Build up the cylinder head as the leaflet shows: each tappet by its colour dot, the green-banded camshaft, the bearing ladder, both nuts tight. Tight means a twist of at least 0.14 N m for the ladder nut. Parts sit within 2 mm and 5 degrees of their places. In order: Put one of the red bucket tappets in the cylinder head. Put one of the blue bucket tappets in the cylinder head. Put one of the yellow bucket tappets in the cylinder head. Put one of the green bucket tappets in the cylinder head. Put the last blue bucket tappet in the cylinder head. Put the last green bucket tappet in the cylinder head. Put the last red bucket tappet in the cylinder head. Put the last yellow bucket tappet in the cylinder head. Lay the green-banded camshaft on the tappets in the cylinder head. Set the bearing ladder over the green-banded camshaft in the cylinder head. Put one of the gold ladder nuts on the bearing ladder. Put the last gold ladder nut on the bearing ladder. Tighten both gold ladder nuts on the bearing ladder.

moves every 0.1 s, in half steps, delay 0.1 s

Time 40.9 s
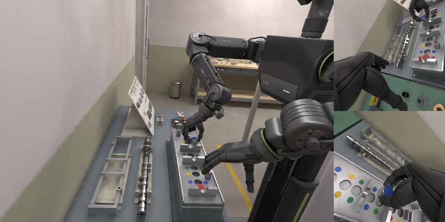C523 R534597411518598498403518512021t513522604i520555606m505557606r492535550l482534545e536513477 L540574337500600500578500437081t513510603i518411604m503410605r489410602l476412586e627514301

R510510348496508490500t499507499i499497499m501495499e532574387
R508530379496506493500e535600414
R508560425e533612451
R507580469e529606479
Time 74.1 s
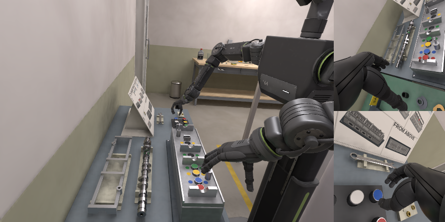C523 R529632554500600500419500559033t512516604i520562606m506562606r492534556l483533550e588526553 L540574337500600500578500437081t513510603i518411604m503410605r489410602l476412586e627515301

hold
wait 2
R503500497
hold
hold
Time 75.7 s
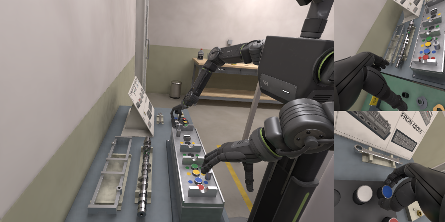C523 R529642554500600499420501559033t512516604i520562606m506562606r492534556l483533550e583532550 L540574337500600500578500437081t513510603i518411604m503410605r489410602l476412586e627515301

hold
hold
hold
Rt500504501i500494500m500494500
hold
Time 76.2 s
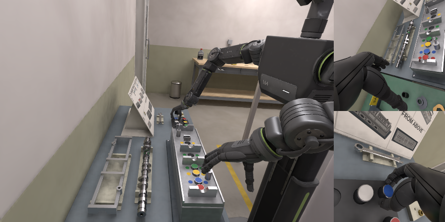C523 R529642554500600499420501559033t512516604i520562606m506562606r492534556l483533550e582533550 L540574337500600500578500437081t513510603i518411604m503410605r489410602l476412586e627515301

Rt500504500i500494499m500494499
Rt500506500i500493500m500494500
Rt500501500i500494500m500499500
Ri500497500
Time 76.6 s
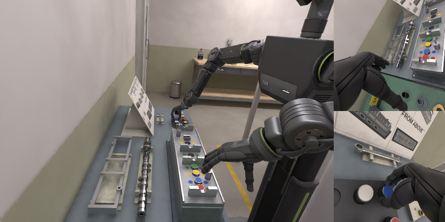C523 R529642554500600499420501559024t513519605i520555605m506556606r492534556l483533550e582533550 L540574337500600500578500437081t513510603i518411604m503410605r489410602l476412586e627515301

Rt500506498i499499499m500497498r500500499l500500499
Rt501508498m500496498r500500497l500500498
R503488500t501506499
R503468500l500500498
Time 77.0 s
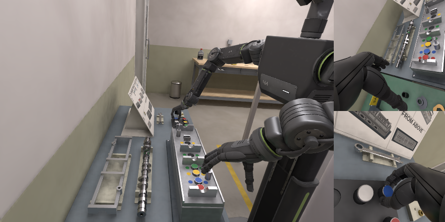C523 R529643554500600499420501559023t513520605i520555606m506556605r492534555l482533549e582533550 L540574337500600500578500437081t513510603i518411604m503410605r489410602l476412586e627515301

R503438492501496501500t500505499i500498499r500500498
R504408478501492501500l500501498
R505394446500482500500
R507398407500468500500t500506499i500498500r499501499
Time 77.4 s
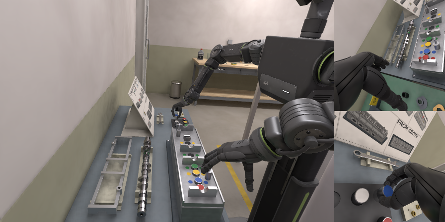C523 R529634553500600500419500558023t513520605i520555605m506556605r492533552l482533547e587527553 L540574337500600500578500437081t513510603i518411604m503410605r489410602l476412586e627515301

R510408377500456500500t500507499i499497500r499501499l500501499
R511414360500450500500r500501499
R509416356500450500500r500501498l500500499
R511416355500450500500i500497499
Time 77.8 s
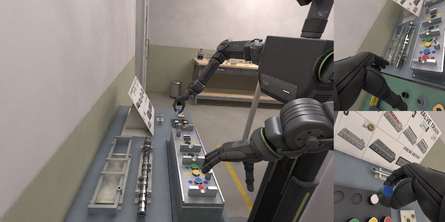C523 R530618535500600500408500539022t513520605i520555606m506556605r491534551l482534546e596521556 L540574337500600500578500437081t513510603i518411604m503410605r489410602l476412586e626515301

R511418355500448500500
R511424352499448501500
R510434348499456499500
R510450342497470494500e414520471
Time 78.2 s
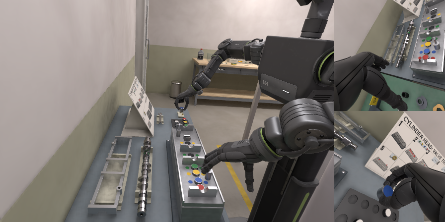C523 R531604510500600501401500511022t513520605i520555605m506556605r492535550l482534545e596520556 L540574337500600500578500437081t513510603i518411604m503410605r489410602l476412586e626515301

R509468338499482490500e378528449
R508482336499492487500e355530427
R506492335501496486500
R508496333501500486500
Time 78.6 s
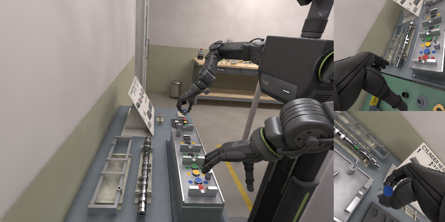C523 R532598483504600500400504497022t513520605i520555605m506556605r492535550l482534545e578524550 L540574337500600500578500437081t513510603i518411604m503410605r489410602l476412586e626515301

R509498335501500486500e355518359
R510498333498500486500e362484336
R509498335499498487500e374450317
R508496336499498487500e397430304
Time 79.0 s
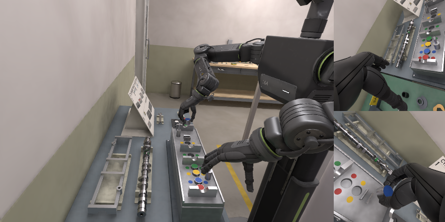C523 R533598454513599501401513497022t513520605i520555605m506556605r492535550l482534545e553528527 L540574337500600500578500437081t513510603i518411604m503410605r489410602l476412586e627515301

R509502340501498486500e424424298
R507510347501500486500e452442311
R509532376501500489500e479484343
R508558414e494524395
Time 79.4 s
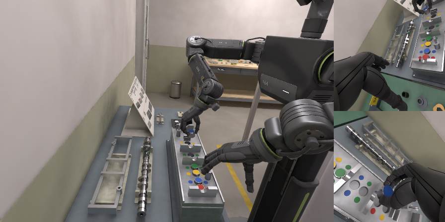C523 R534599426521598501402521497022t513520605i520555605m506556605r492535550l482534545e537516494 L540574337500600500578500437081t513510603i518411604m503410605r489410602l476412586e627515301

R509576457e503560441
R508580485e505568473
R507562499e506558489
R506538503
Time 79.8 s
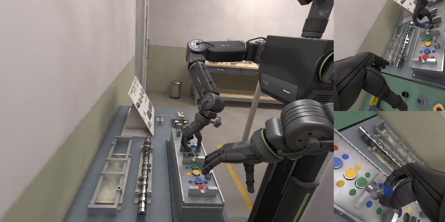C523 R535609415524597502403524497022t513520605i520555605m506556605r492535550l482534545e537522480 L540574337500600500578500437081t513510603i518411604m503410605r489410602l476412586e627514301

hold
hold
hold
hold
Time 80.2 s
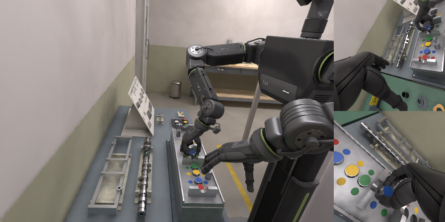C523 R535614415524597501403524497022t513520605i520555605m506556605r492535550l482534545e537527480 L540574337500600500578500437081t513510603i518411604m503410605r489410602l476412586e627515301

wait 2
R501498504
R501498504
hold
R501498504
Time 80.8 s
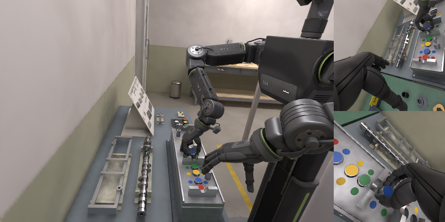C523 R535614415524597501403524497022t513520605i520555605m506556605r492535550l482534545e537527480 L540574337500600500578500437081t513510603i518411604m503410605r489410602l476412586e627515301

hold
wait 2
R501508501500502500500
R501516501
R503520500
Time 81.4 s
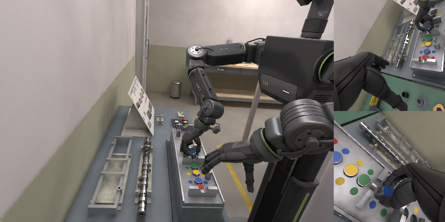C523 R535615415524597501403524497022t513520605i520555605m506556605r492535550l482534545e537527480 L540574337500600500578500437081t513510603i518411604m503410605r489410602l476412586e627515301

R501516501
R500512503
R497508503499500501500
R501506504498500513500
